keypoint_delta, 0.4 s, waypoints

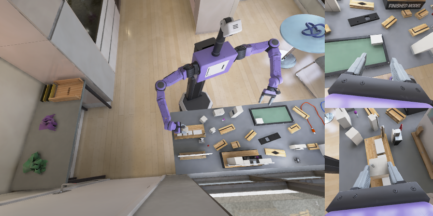R 86 1224 293, 63 77 2, 2 1 -100, 49. L 829 1206 521, -18 74 -64, -96 0 27, 69. Base. Camera 1347, -9 92 38, 100 9 0

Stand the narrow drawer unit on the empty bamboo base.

R485532483523474497528473517 L500500500 B500500500
